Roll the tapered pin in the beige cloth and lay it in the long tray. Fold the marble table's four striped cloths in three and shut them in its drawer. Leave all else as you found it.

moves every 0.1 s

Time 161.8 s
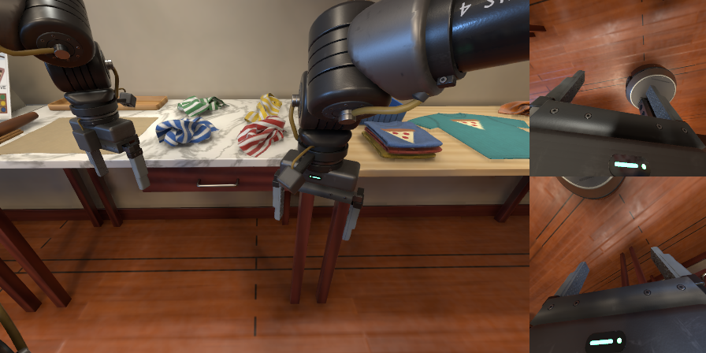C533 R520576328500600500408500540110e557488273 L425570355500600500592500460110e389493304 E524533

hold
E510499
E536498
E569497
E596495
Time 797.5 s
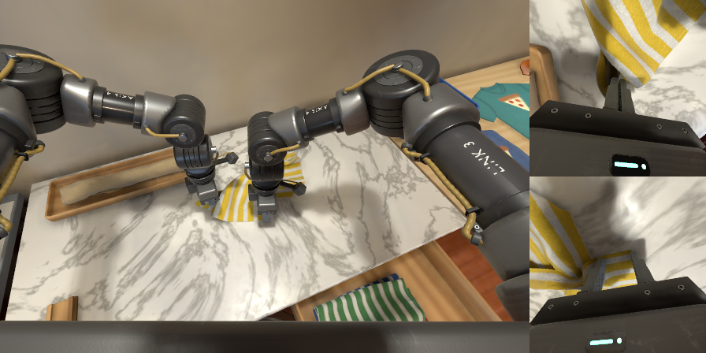C554 R500659334500600500505500400046e552557332 L461653338499600500534500406002e409553329 E500554

R500504499
R500503500
R500503500
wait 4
R500502500
hold
hold
R500502500500500500497
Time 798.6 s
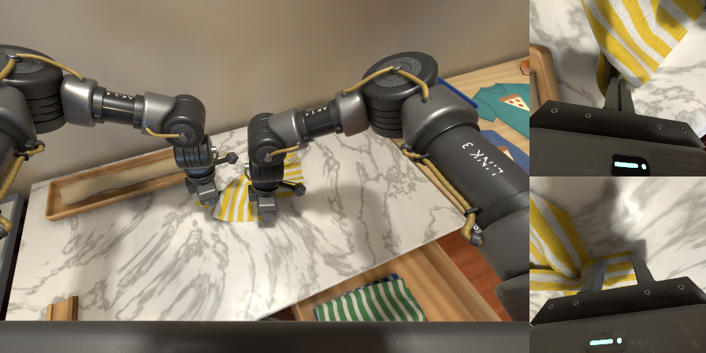C554 R500659334500600500506500400046e552558332 L461653338499600500534500406002e409553329 E500554

R500502501
R500502502500500500504
R500502502500500500506
R500502502500500500505
R500503503
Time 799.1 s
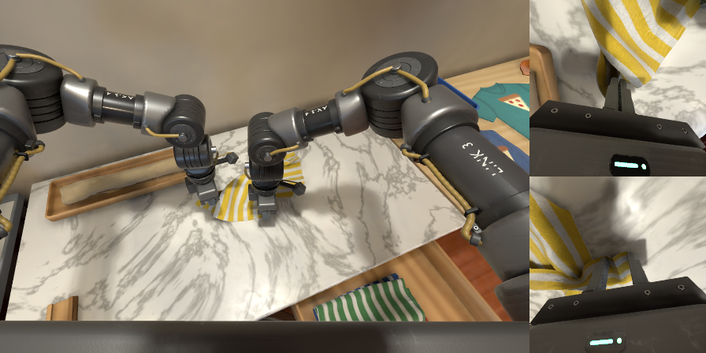C554 R500659335500600500506500400035e552558332 L461653338499600500534500406002e409553329 E500554

R500502503500500500497
R501502502
R500502502500500500497
R500502503
R500503502500500500496
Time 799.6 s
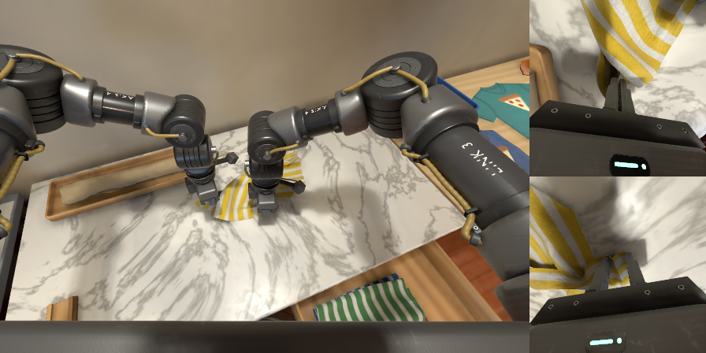C554 R500659336500600500506500400029e552558332 L461653338499600500534500406002e409553329 E500554

R500502502
R500502502500500500496
R500503503
R501502502500500500496
R501502502
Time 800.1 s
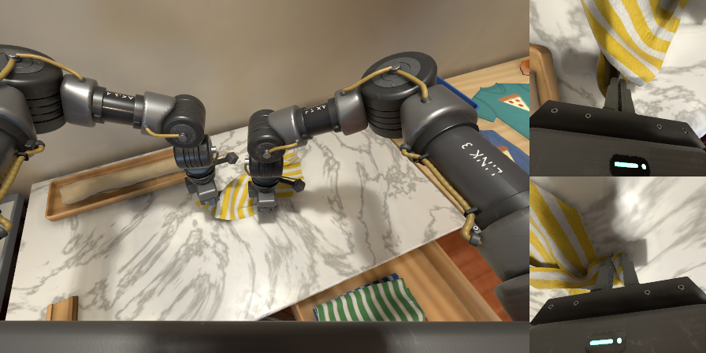C554 R500659337499600500506500400017e552558332 L461653338499600500534500406002e409553329 E500554

R500502502500500500497
R500502503
R500503503500500500493
R500502505500501500493
R500502504
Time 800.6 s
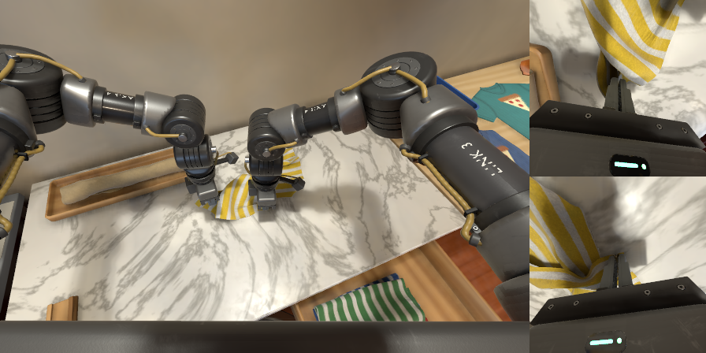C554 R500659339499600500506500400004e552558332 L461653338499600500534500406002e409553329 E500554

R500503503500500500495
hold
R500502500
hold
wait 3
R502496501500501500500 L501497501500501500500
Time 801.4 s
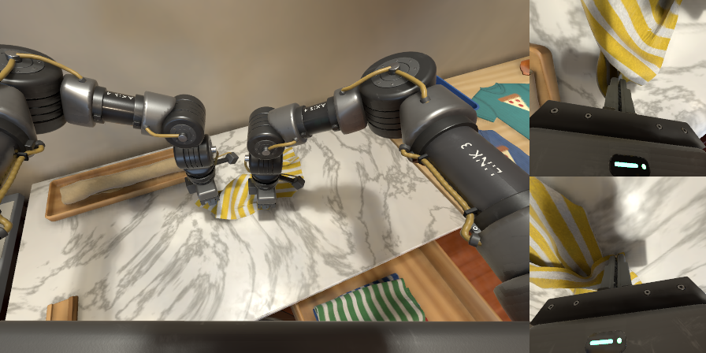C554 R500659339499600500506500400002e551558332 L461653338499600500534500406002e409553329 E500554

R504489501 L501493502500502500500
R505482501500502500500 L502489502500503500500
R507477500500502499500 L503487502500504500500
R507476500499503499500 L503486502500504499500
R508475501 L503485502500504499500
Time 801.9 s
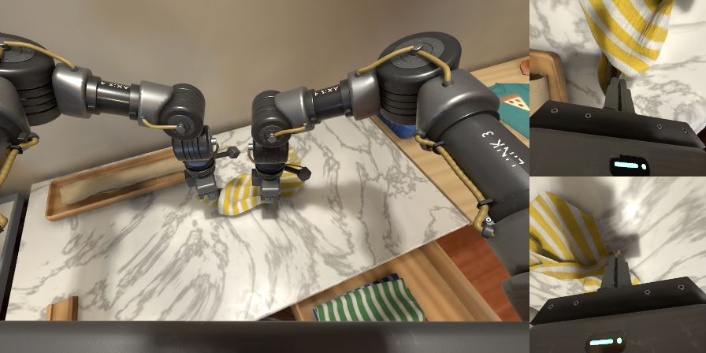C554 R503650340500600500502500400002e555551332 L462647339500600500529500404002e409550329 E500554

R508475502500502500500 L503482503501504500500
R509475502501501500500 L504480503501504500500
R510475502502500500500e512478500 L505477503502503500500
R511474503502500500500e511477499 L505475502502503500500
R511473503502500500500 L505474502502504501500
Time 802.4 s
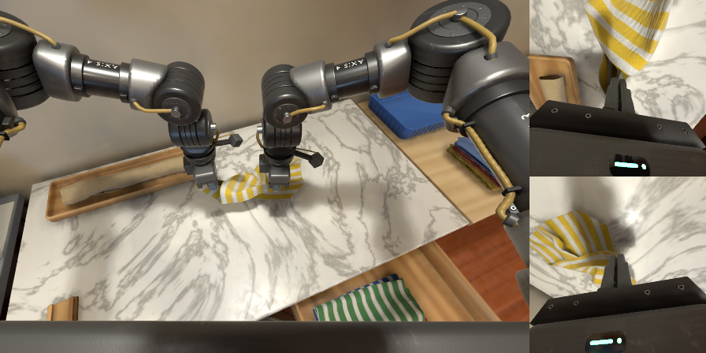C554 R508636341500600503501503400002e562541332 L465635341500600503522503402002e410542329 E500554

R511474503502500500500 L505474503502504501500
R511474503502500500500 L505474503502504500500e505479498
R511474503502500500500 L505474503502504500500e506473497
R511473503502500499500 L505474503502503500500e507467495
R511474502502500499500e509474494 L505473502502503500500
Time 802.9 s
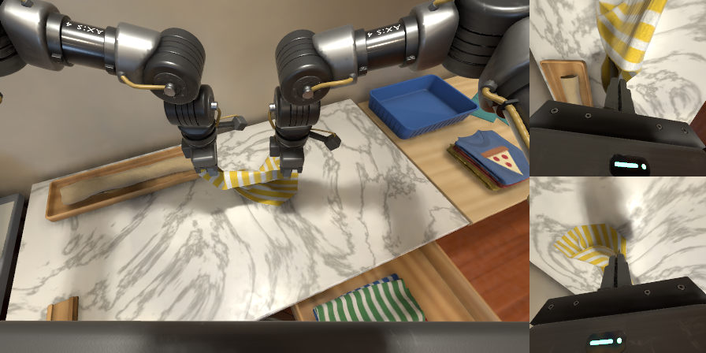C554 R514621343500600506501506400002e569530331 L467621342500600507515507401002e412528327 E500554

R510474501502500500500e508469492 L505473501502504500500
R510473501502500500500e509470491 L505473501502504500500
R509473499502501500500 L504474500502503501500
R508473498502501500500 L504473498502503501500
R507473497503500500500 L505472496503503500500e503474491
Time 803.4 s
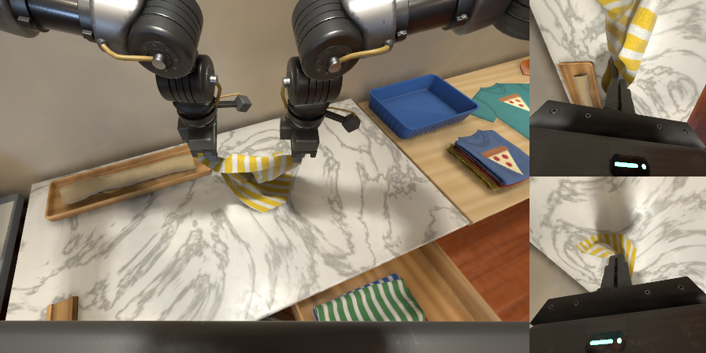C554 R519607342500599510500510401002e574516326 L470607342500599511509511401002e414517324 E500554

R506473496503500500500 L505473495503503500500e505468488
R505472494503500500500 L504473494503503500500e505471488
R506473494503500500500e505473486 L504472494503502500500
R506473495503500500500e504468483 L504472495503502500500
R506472495503500500500e505472483 L504472495503503501500
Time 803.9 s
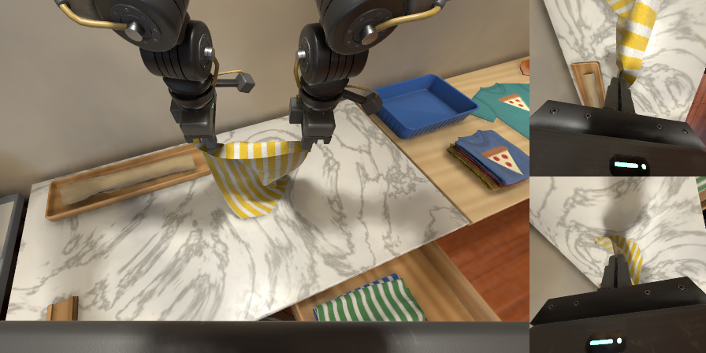C554 R522593340500599516500516401002e578503320 L472592340500599516505516401002e415503318 E500554

R505472494503500500500e507478486 L504473494503503501500
R506473493503500500500e507481486 L505473494503502501500
R505474493 L504473493502502500500
R504474491502500500500 L503474491501502500500
R503474489 L501475489501501500500e500477482
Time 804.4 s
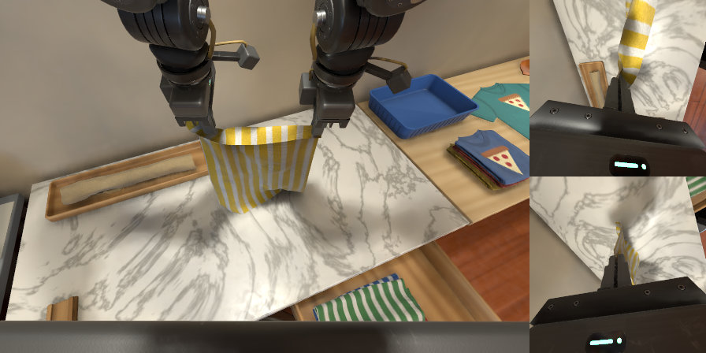C554 R524580336500598520500520402002e582493312 L473579336500598520501520402002e415493312 E500554

R502475487500500499500 L501475487e502472478
R502475485 L501475485e500476479
R502476485 L501476484
R502476485e504480479 L501476485
R501477486e502476475 L501477486
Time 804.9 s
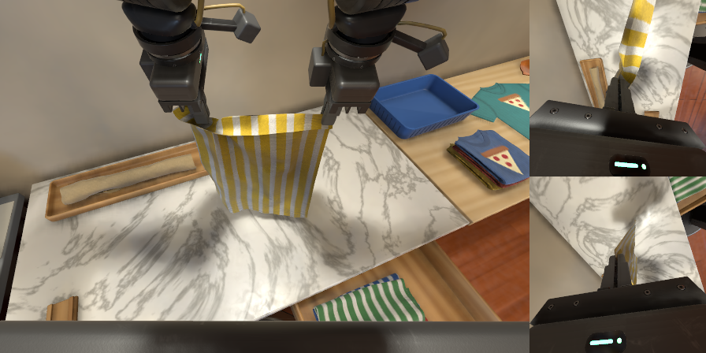C554 R525566328500598521500521402002e584483304 L474565328500598521501521402002e415482302 E500554

R500480488e502481479 L500480488
R500485490e502489487 L500485490
R501492495 L500493495
hold
hold
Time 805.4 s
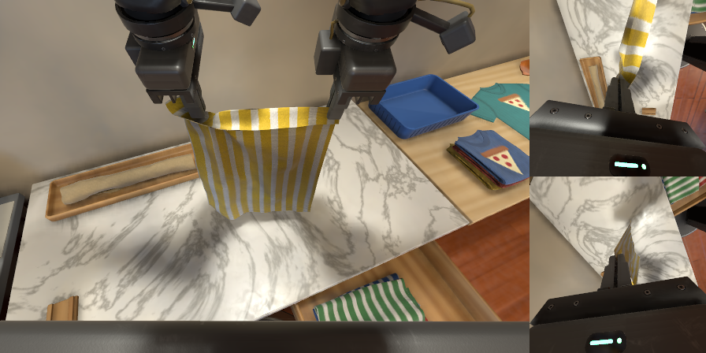C554 R526560325500598520500520402002e585478297 L474560325500598521501521402002e414478298 E500554

L500500501
hold
hold
hold
hold
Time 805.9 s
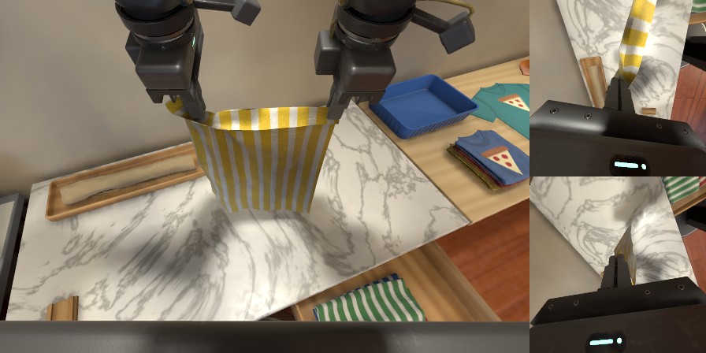C554 R526560325500598520500520402002e585478298 L474560325500598521501521402002e414478298 E500554

hold
hold
hold
hold
hold
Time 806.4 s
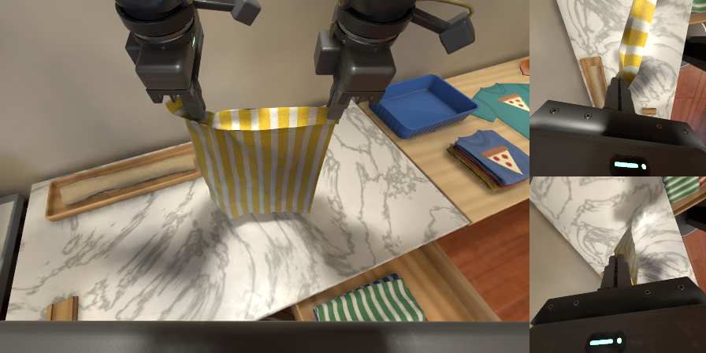C554 R526560325500598520500520402002e585478298 L474560325500598521501521402002e414478298 E500554

hold
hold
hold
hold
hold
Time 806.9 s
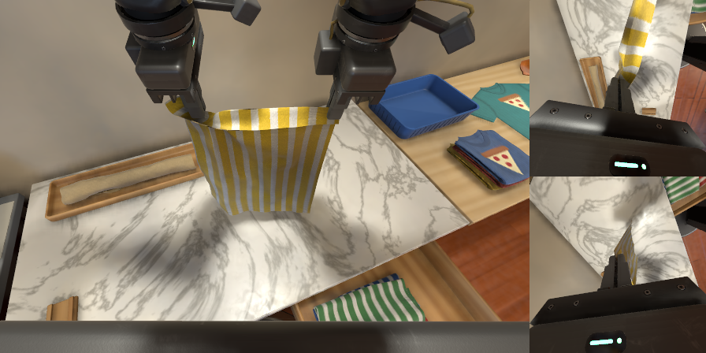C554 R526560325500598520500520402002e585478297 L474560325500598521501521402002e414478297 E500554

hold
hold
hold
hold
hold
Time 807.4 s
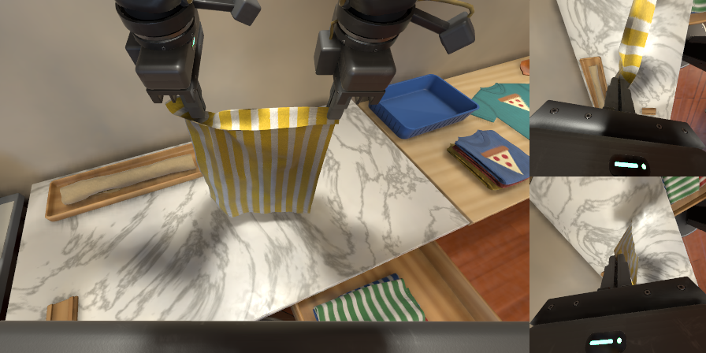C554 R526560325500598520500520402002e585478297 L474560325500598521501521402002e414478297 E500554

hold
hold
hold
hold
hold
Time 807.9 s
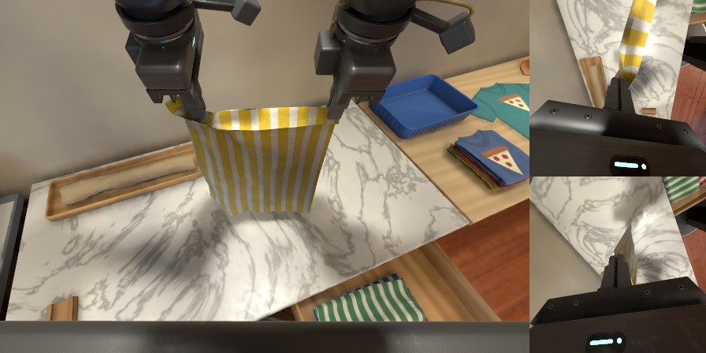C554 R526560325500598520500520402002e585478297 L474560325500598521501521402002e414478297 E500554

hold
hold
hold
R500500499 L500500499
R500501493498500500500 L500501493498500500500
R499503485496500500500 L499502485496500500500
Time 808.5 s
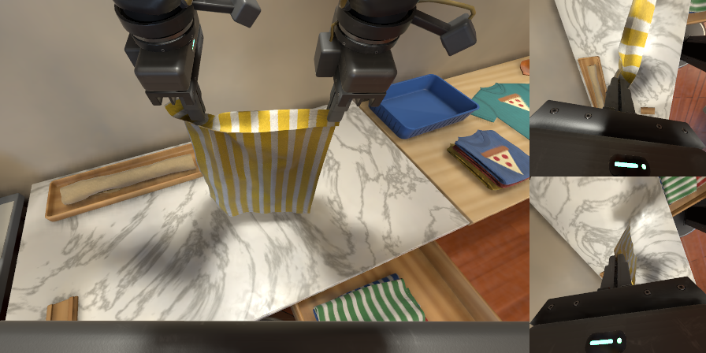C554 R526561323500598518500518402002e585478297 L474560323500598519501519402002e414478297 E500554

R499504477494500500500 L498504477493501500500
R500505471492500500500 L498505472491501500500
R500505469491500500500 L498506469491500500500
R500505469490500500500 L499506469491500500500
R500506468490500500500e505502502 L499506468490500500500e495502501
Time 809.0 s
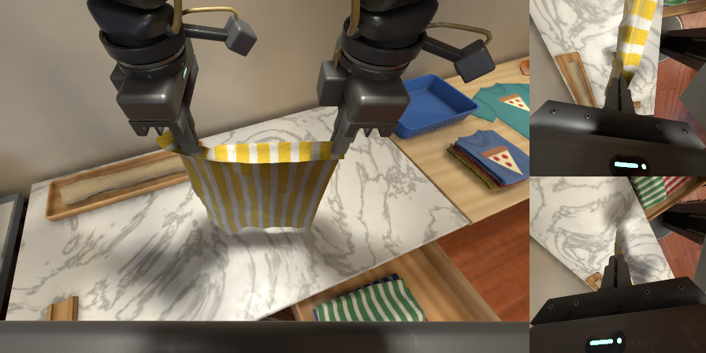C554 R526563310500600506500506400002e587479298 L473563310500600506500506400002e411480298 E500554

R500506469490500500500e505503502 L498505468490500500500
R499505469490500500500e505504503 L498505469490500500500
R499505469490500501500 L498506470490500500500
R499507476492500501500 L498507477491500500500
R500509485494500500500 L499509485493500500500
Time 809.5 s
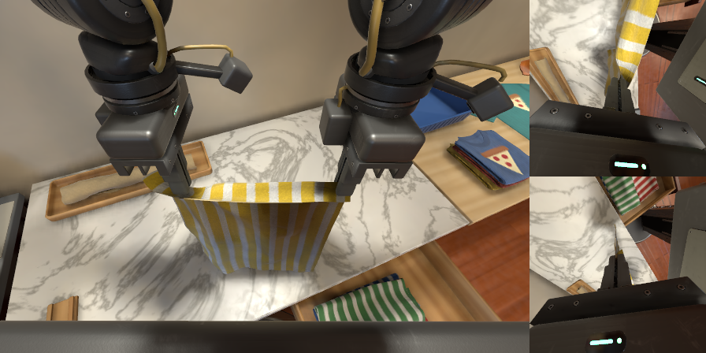C554 R525567294500599489500489401002e589482300 L472566294500599488500488401002e408482300 E500554

R500511495496500500500 L500512494
R500513502 L500513501
R500514506 L500514506
R500514509 L500513509
R500512513502500500500 L500512514501501500500
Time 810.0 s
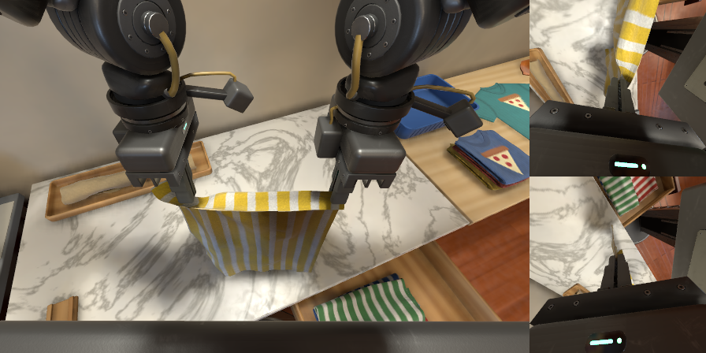C554 R525574296500599486500486401002e588486305 L472573295500599486500486401002e409487305 E500554

R500511517503500500500 L500511518503500500500
R500510520503500500500 L500510520504500500500
R500509522504500500500 L500509521504500500500
R500509522504500500500e495502504 L500509522504500501500e505503505
R500510522504500500500 L500510522504500500500e505503505
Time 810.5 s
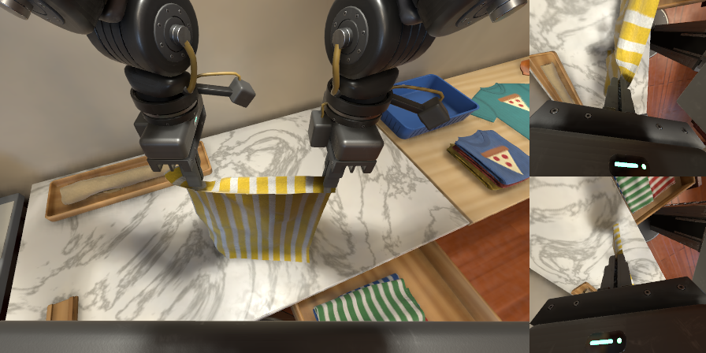C554 R525579305500600492500492400002e586489309 L472578305500600491500491400002e411490308 E500554

R500511521504500500500 L500511521504500500500
R500512521504500500500 L500513521503500500500
R500514521503500500500 L500515521503500500500
R500516520503500500500 L500516520503500500500
R500518519503500500500 L500517518503500500500
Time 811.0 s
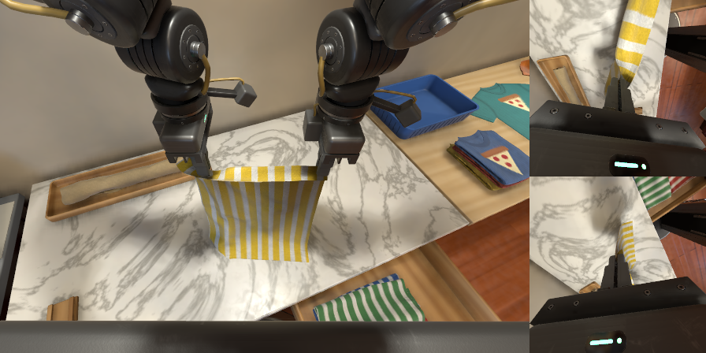C554 R525587317500600498500498400002e584494313 L472587317500600497500497400002e414495313 E500554

R500518518503500500500 L500518518503500500500
R500518518503500500500 L500518518504500500500
R500518519503500500500 L500518519504500500500
R501518519503500500500 L500518519503500500500
R500517519504500500500 L500518519503500500500
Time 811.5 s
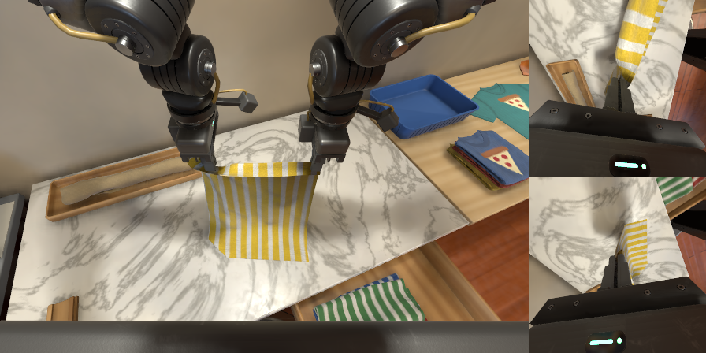C554 R525597327500600503500503400002e582501318 L472597327500600502500502400002e416502318 E500554

R500518518504500500500 L500518518503500500500e504511507
R500518518503500500500 L499518518503500500500e505511506
R500518518503500500500 L500518518503500500500
R500518519503500500500e495510506 L500518519503500500500
R500518519503500500500e495510506 L500518519503500500500
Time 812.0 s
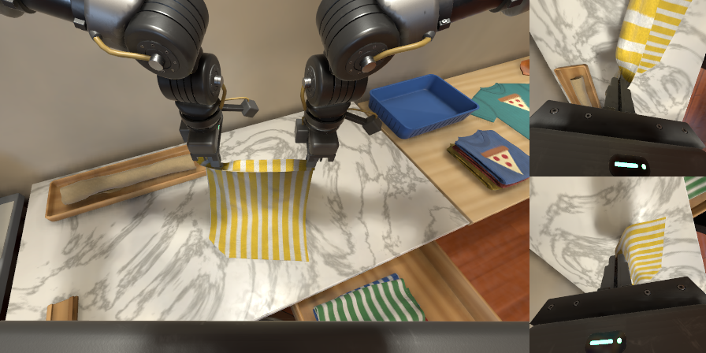C554 R525605336500600507500507400002e579508322 L472605336500600507500507400002e418509322 E500554

R500518518503500500500 L500518518503500500500
R500518518 L500518518503500500500
R500518518502500500500 L500518518
R500518518502500500500 L500518518502500500500
R500518518503500500500 L500519518502500500500
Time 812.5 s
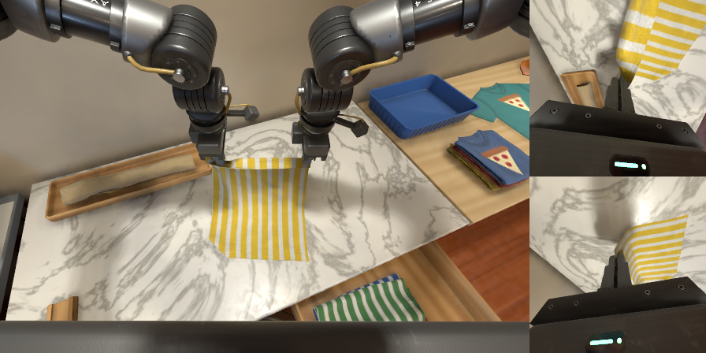C554 R525616347500599511501511401002e577516326 L472616347499599511500511401002e420517326 E500554

R500518518 L500519517502500500500
R500518517502500500500 L500518517503500500500
R500518518502500500500 L500518518
R500518518502500500500 L500518518502500500500
R500518518502500500500 L500518518502500499500e505512504
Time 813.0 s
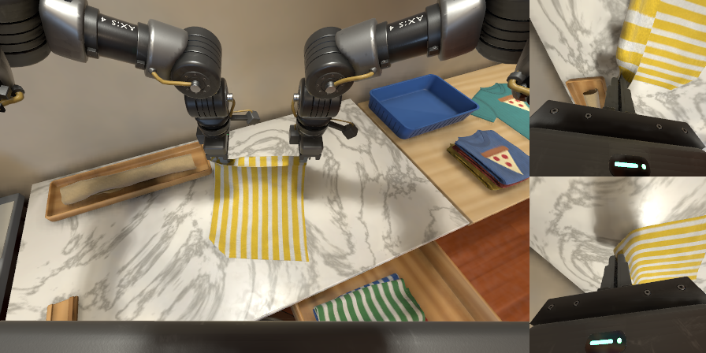C554 R525626357500599514501514401002e574524329 L472626356500599514500514401002e423525329 E500554

R500519518502500501500 L500518518502500499500
R500518518503500501500 L500518518502500500500
R500518517 L500518517502500500500
R500516515502500500500 L500516515502500500500
R500512513e493508502 L500512512502500500500
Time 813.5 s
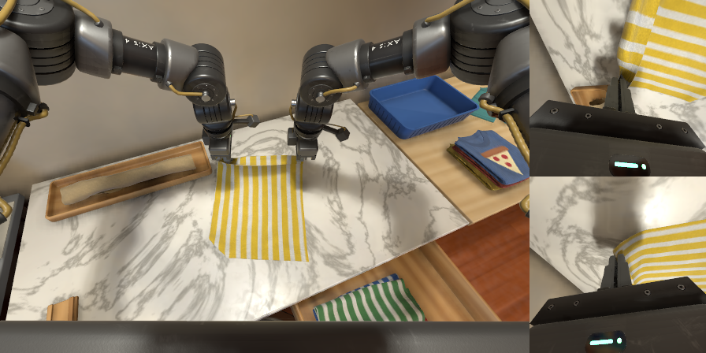C554 R525635365500599517501517401002e572533331 L472635364500599516500516401002e425533330 E500554

R500506507 L499507507
R500501502
hold
hold
hold
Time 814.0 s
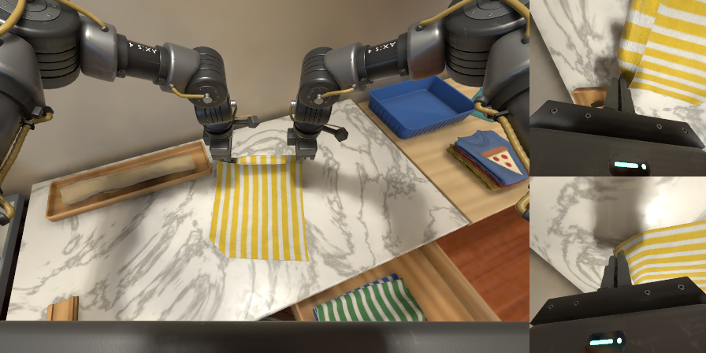C554 R525636367500598517500517402002e571534331 L472636366500599517500517401002e426534331 E500554

hold
R500495496 L500495496
R500490491 L500490491
R500483485499500500500 L500483485499500500500
R501478480 L501477481498500500500
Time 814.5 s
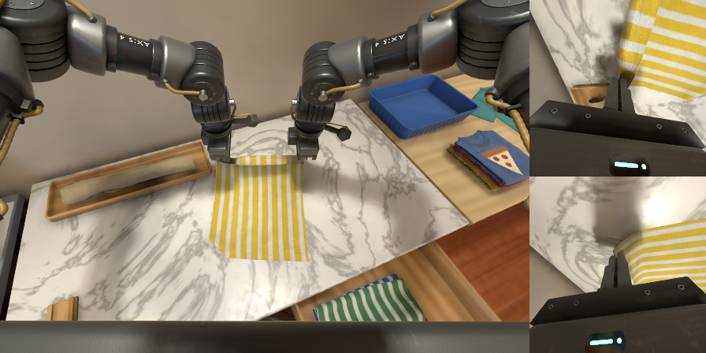C554 R525631362499599517500517401002e572530331 L472631362500599516500516401002e425531330 E500554

R501474477498500499500 L501474477498500500500
R500472475497500499500 L500472475498500500500e494475493
R500471475 L500471475497500500500
R500471474498500500500 L500471475
R500471474497500500500e506475490 L500471474497500501500
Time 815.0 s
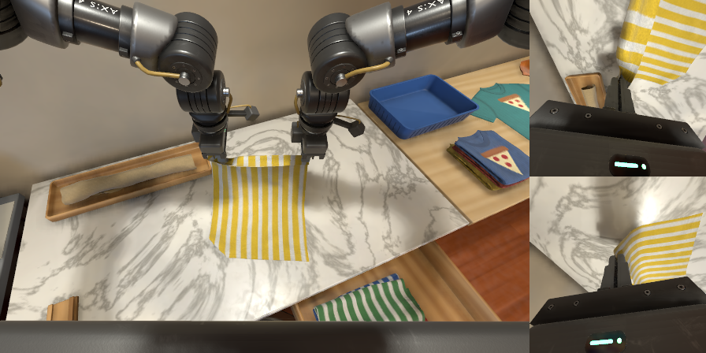C554 R525617349500599513501513401002e577519327 L473617349500599513500513401002e421519327 E500554

R500471474497500500500e505474489 L500471474
R500471474497500500500 L500470475498500500500
R500471474497500500500 L500470475497500500500
R500470475497500500500 L500470475497500500500
R500469476497500500500 L501470476497500500500
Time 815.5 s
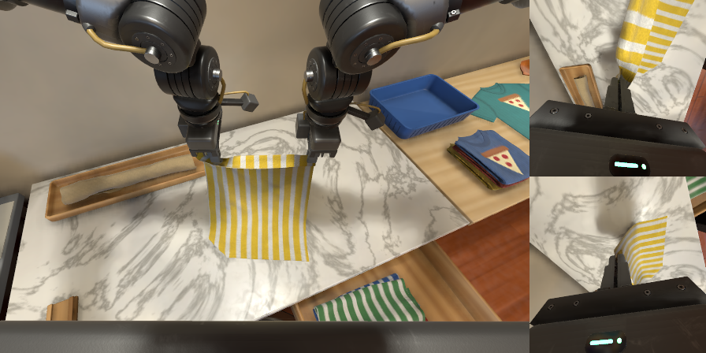C554 R525600336500600509500509400002e580506321 L473601336500600509500509400002e417507321 E500554

R500469477496500499500 L500469477496500500500e495476486
R500469478496500499500 L500468478496500500500
R499468478496500500500 L500468478496500500500
R500468478497500500500e506477483 L500468478496500500500
R500469478497500500500e505477482 L501468478496500500500
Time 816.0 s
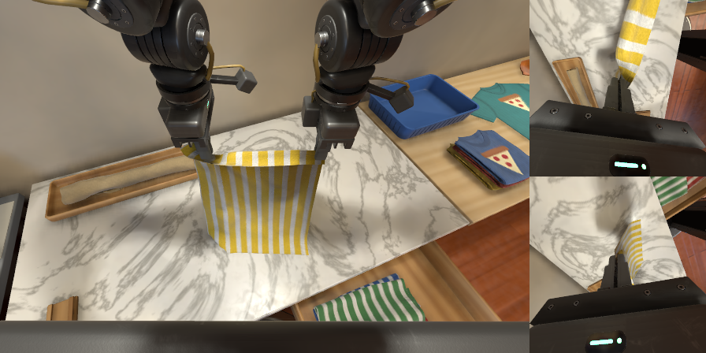C554 R525584324500600504500504400002e583495313 L473584324500600503501503400002e414496313 E500554

R500468478496500500500e506479482 L501468478497500500500
R500468477496500500500e506481483 L500469478497500500500
R500469478496500500500e506482483 L500469478496501500500
R500471480496500500500 L500470479496501500500
R500474482497500500500 L500474482497500500500
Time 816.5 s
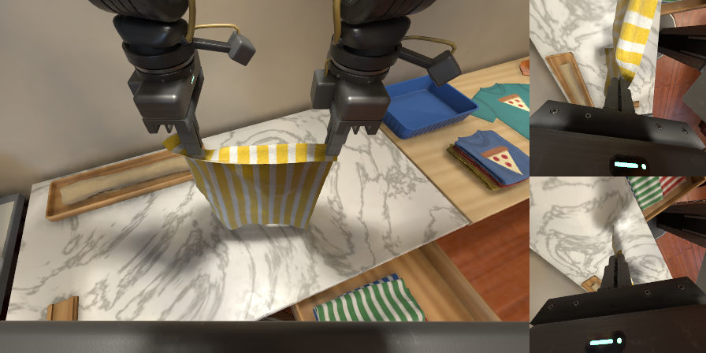C554 R525569314500600498500498400002e587485304 L473569314500600498500498400002e411486304 E500554

R500480486498500500500 L500480487497500501500
R500486490498500500500 L500486490
R500493495 L500493495499500500500
L500498499
hold
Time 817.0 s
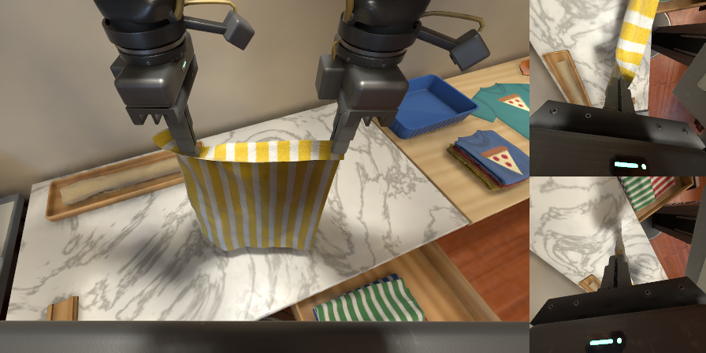C554 R525563309500600496500496400002e588481301 L473563309500600495500495400002e410482301 E500554

hold
hold
B499500501
B492500510
B480500526
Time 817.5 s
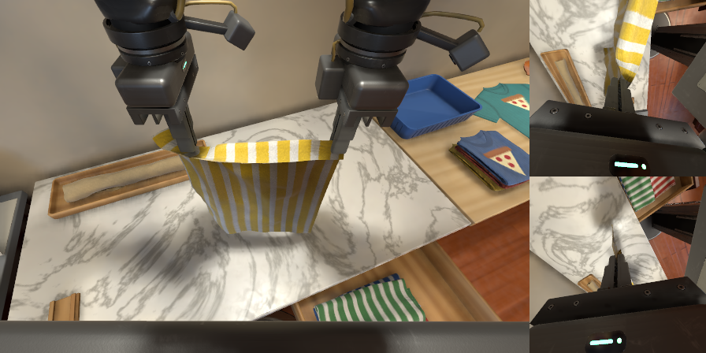C554 R525563309500600495500495400002e588481299 L473563309500600495500495400002e410482301 E500554

R498499497 L498499497 B467499544
B458498558
L496498493 B451497567
R498498497 B448497568
R501500500 B450497565
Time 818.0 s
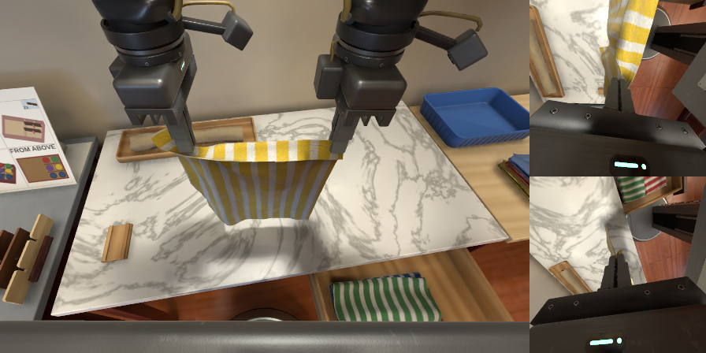C554 R525563310500600495500495400003e588481301 L472563309500600495500495400002e411483301 E500554

B457498556
B466498544
B479499527
R502501504 L502501504 B491499511
R502501504499500500500 L502501505
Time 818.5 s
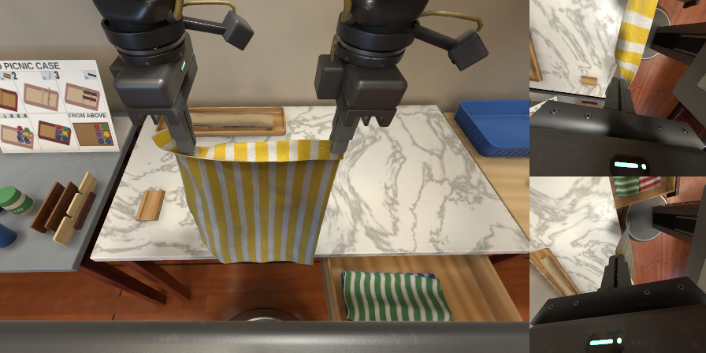C554 R525563310500600496500496400003e588481302 L473562309500600496500496400002e410483302 E500554

hold
hold
hold
hold
hold
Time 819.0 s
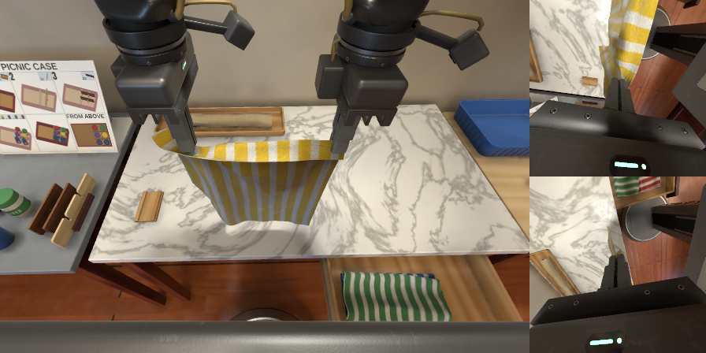C554 R525563309500600495500495400003e588481301 L473562309500600495500495400002e410483301 E500554

hold
R501501502
hold
B500500500
hold
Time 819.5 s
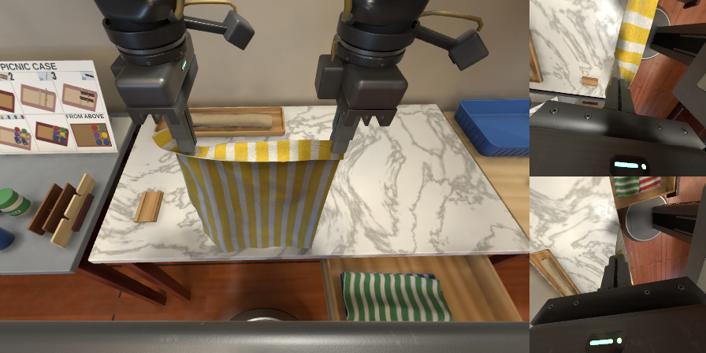C554 R525563309500600495500495400003e587481301 L473563309500600495500495400002e410483301 E500554

hold
hold
hold
hold
hold
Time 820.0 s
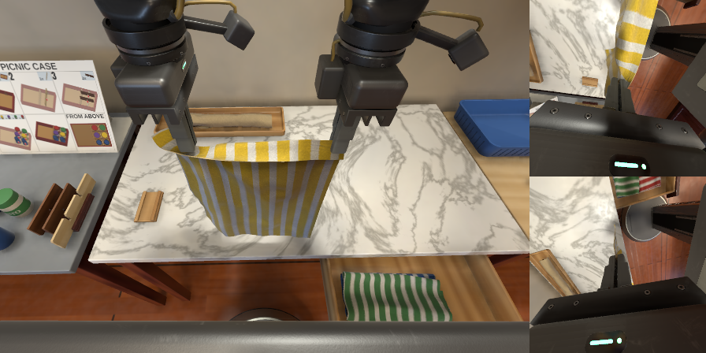C554 R525563309500600495500495400003e588481301 L473563309500600495500495400002e410483301 E500554

hold
hold
hold
hold
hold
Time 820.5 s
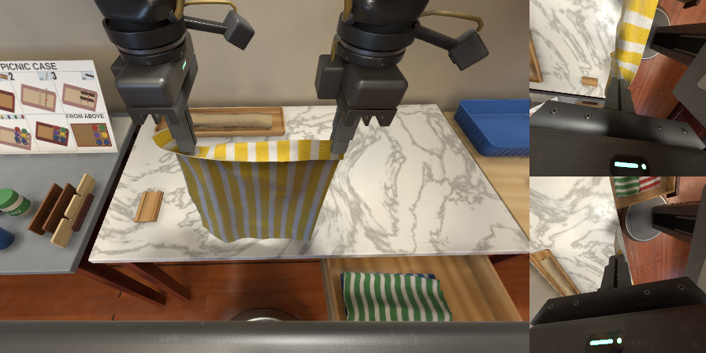C554 R525563309500600495500495400003e588481301 L473563309500600495500495400002e410483301 E500554

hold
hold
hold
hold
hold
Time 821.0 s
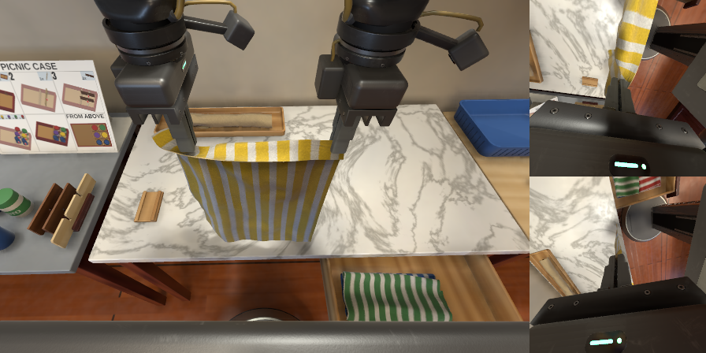C554 R525563309500600495500495400003e588481301 L473563309500600495500495400002e410483301 E500554

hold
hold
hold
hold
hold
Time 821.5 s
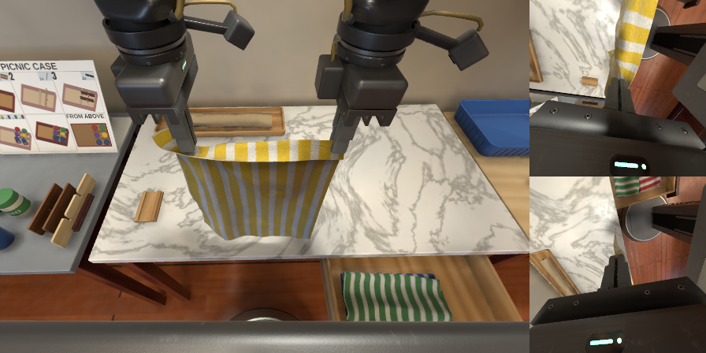C554 R525563309500600495500495400003e588481301 L473563309500600495500495400002e410483301 E500554

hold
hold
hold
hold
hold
